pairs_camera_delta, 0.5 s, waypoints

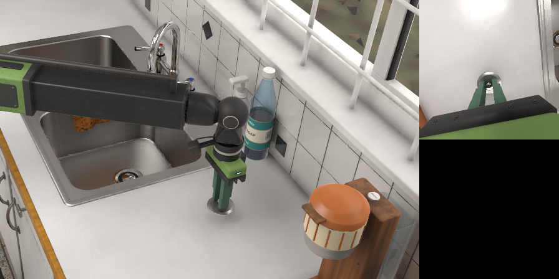R 27 145 1527, -9 79 61, -47 -57 67, 19. Camera 1283, 9 -79 -61

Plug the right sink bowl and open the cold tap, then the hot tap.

position x=-121 y=-90 z=+98 rotation rx=+0.6 ry=-0.4 rz=-0.8 grip=-19
